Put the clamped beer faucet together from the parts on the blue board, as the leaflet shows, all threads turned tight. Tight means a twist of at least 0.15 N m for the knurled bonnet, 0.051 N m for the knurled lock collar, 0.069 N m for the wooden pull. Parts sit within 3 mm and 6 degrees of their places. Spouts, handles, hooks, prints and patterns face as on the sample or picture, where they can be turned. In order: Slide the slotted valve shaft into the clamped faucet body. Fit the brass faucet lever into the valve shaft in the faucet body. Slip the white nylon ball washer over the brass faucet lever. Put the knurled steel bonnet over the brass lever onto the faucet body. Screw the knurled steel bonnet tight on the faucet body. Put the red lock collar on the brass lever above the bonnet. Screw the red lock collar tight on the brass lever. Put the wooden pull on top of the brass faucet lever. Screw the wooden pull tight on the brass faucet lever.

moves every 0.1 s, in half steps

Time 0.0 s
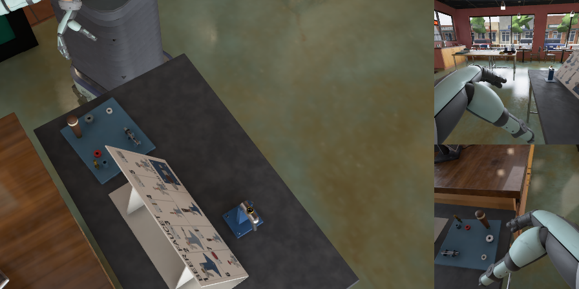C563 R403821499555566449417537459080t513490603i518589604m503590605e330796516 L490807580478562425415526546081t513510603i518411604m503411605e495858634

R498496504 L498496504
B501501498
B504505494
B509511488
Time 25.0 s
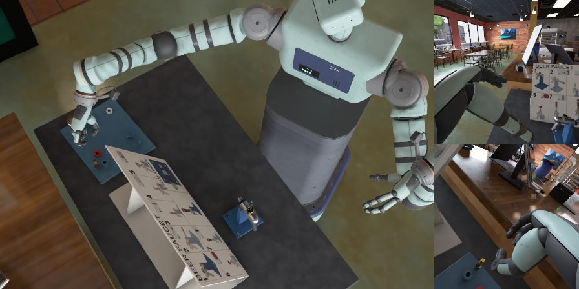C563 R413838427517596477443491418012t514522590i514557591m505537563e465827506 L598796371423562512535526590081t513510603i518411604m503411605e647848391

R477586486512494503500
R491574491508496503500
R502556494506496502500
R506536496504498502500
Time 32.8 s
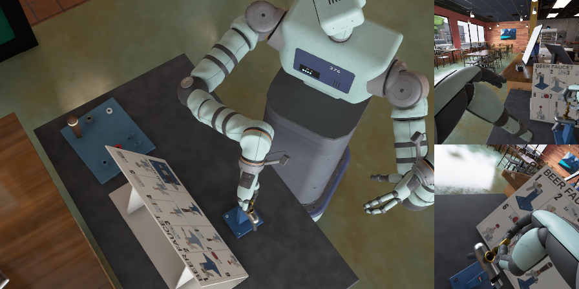C563 R528834377517597485449496414001t515528590i516546592m505538554e489819459 L598796370423562512535526590081t513510603i518411604m503411605e648848391

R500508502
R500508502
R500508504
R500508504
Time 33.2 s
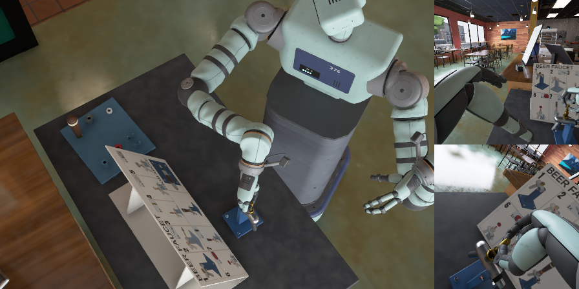C563 R528837377516598485450496413001t515528590i516546592m505538554e489821459 L598796370423562512535526590081t513510603i518411604m503411605e648848391

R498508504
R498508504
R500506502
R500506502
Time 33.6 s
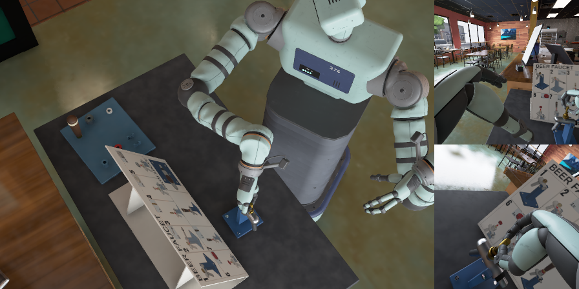C563 R528839377516598486450496413001t515528590i516546592m505538554e489822460 L598796370423562512535526590081t513510603i518411604m503411605e648848391

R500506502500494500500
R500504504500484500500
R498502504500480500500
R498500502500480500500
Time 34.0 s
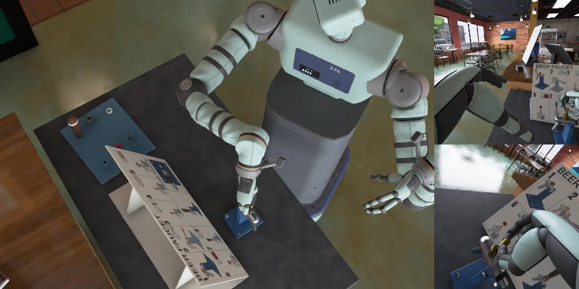C563 R528841377518598488460496408001t515528590i516546592m505538554e488824461 L598796370423562512535526590081t513510603i518411604m503411605e648848391

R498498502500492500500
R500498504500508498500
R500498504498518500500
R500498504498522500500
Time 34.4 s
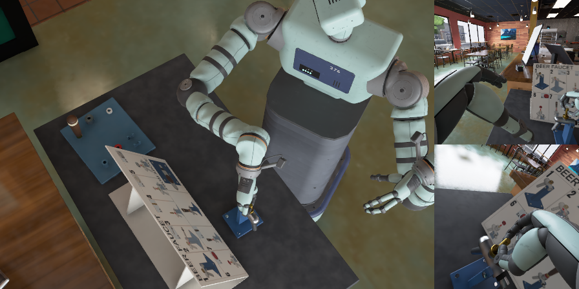C563 R528841377517598486454495411001t515528590i516546592m505538554e488824461 L598796370423562512535526590081t513510603i518411604m503411605e648848391

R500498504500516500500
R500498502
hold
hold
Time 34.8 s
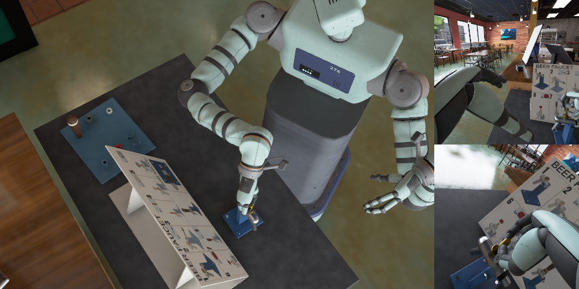C563 R528841377516598486450496413001t515528590i516546592m505538554e489824460 L598796370423562512535526590081t513510603i518411604m503411605e648848391

Ri500497499
Rt501502499i500499499
Rt500499500i500501500
hold
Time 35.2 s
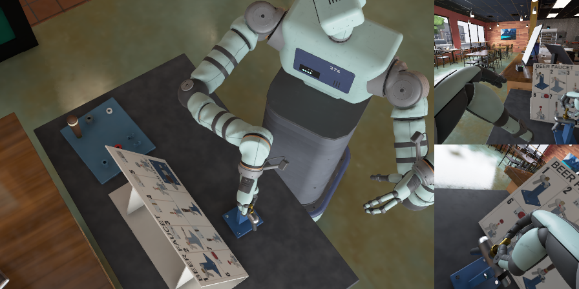C563 R528841377516598486450496413002t515528590i516547592m505538554e489824460 L598796370423562512535526590081t513510603i518411604m503411605e648848391

Rt500498500i500502500
R498494504t500497500i500502500
R496478506t500496500i500504500
R493460511500502500500t499491502i499510500m500499504
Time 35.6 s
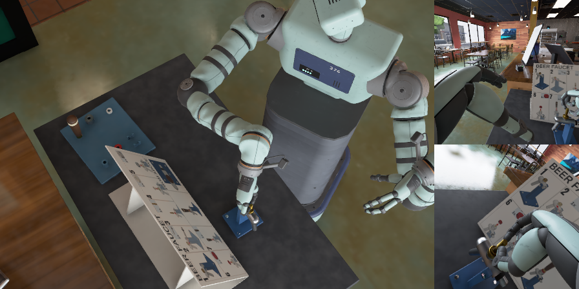C563 R528838377517598486450496414007t515524590i516550592m505538554e489823460 L598796370423562512535526590081t513510603i518411604m503411605e648848391

R476458528500508502500t499495501m500499506
R456468548502514504500t499500500i499504500m500499506
R439486563504516502500t500499499i499504500m500500504
R428504574504518502500t500499499m500500503e449504560
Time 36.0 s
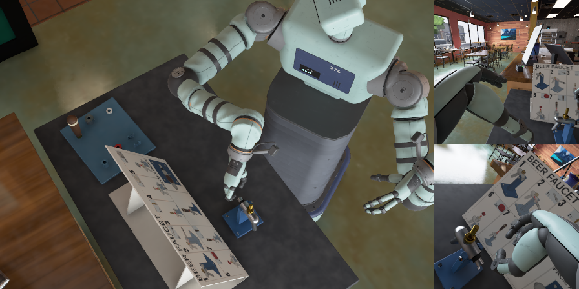C563 R517834388513598485441496419013t514521591i514558592m505536561e482818466 L598796370423562512535526590081t513510603i518411604m503411605e648848391

R422514576504518504500e449510568
R422516576504518504500e452506574
R424518576504516504500e456504578
R424520574504516504500e460504581
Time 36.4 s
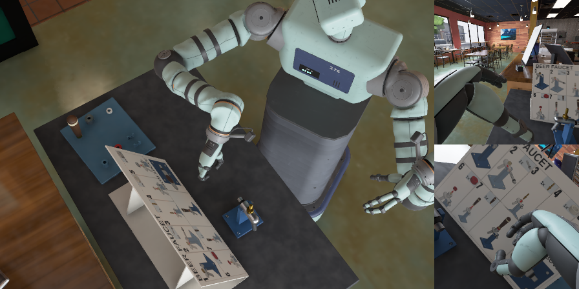C563 R500838404509599486432496427015t514520590i514559592m505536562e471820482 L598796371423562512535526590081t513510603i518411604m503411605e648848391

R424522574504516502500e467504583
R424520574504516502500e473502586
R424522574506516504500e479498586
R424522572506516504500e483496586
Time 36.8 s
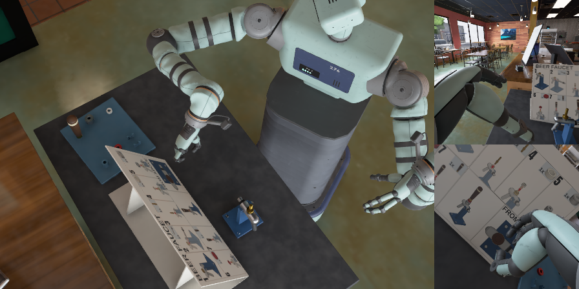C563 R483843420506599488423497436015t514520590i514560592m505536562e464820502 L598796371423562512535526590081t513510603i518411604m503411605e647848391

R424522572504516502500
R423522570504516502500
R423522570504516504500
R423524570504516504500
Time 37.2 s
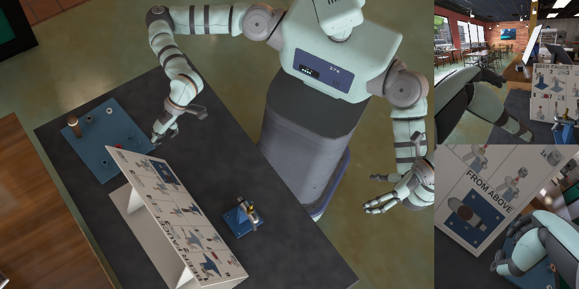C563 R466849435503599490416497445015t514520590i514560592m505536562e463817522 L598796371423562512535526590081t513510603i518411604m503411605e648848391

R425524570504516502500
R425524568504516502500
R423526568504516502500
R423526568504516502500
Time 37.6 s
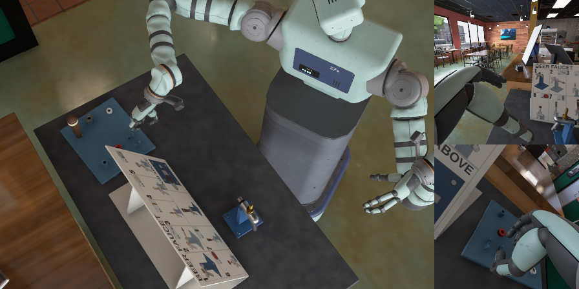C563 R448855450501600493410498456015t514520590i514560592m505536562e466809538 L598796371423562512535526590081t513510603i518411604m503411605e647848391

R425526568504516504500
R425528566504516504500
R423528566504516502500
R425528566504518502500
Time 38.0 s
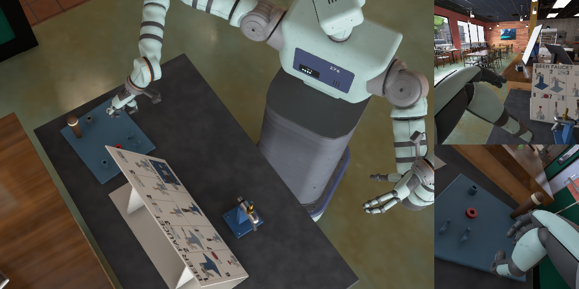C563 R431862465500600495406498467015t514520590i514560592m505536562e469801546 L598796371423562512535526590081t513510603i518411604m503411605e647848391

R431530562506518502500
R436530553506516502500
R453528540504514502500
R472524526502512502500
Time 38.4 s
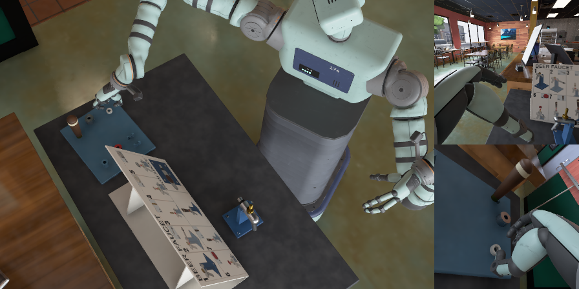C563 R419869475499600499403499478015t514520590i514560592m505536562e469801547 L598796371423562512535526590081t513510603i518411604m503411605e647848391

R489512513
hold
hold
hold
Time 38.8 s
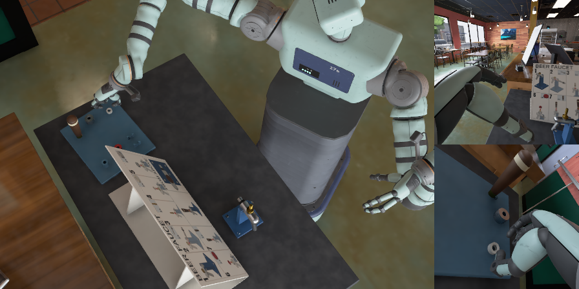C563 R418870476498600499402498479015t514520590i514560592m505536562e469803547 L598796371423562512535526590081t513510603i518411604m503411605e647848391

R502496502
hold
R502504500
R502520500
R500528500
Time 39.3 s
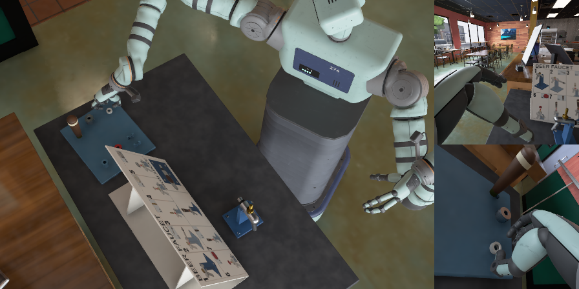C563 R417873476499600499402498479015t514520590i514560592m505536562e469805547 L598796371423562512535526590081t513510603i518411604m503411605e647848391

R500524502502500502500e496538496
R502516502t500505500i500494500
Rt500511500i501489500
Rt500502500i500498499
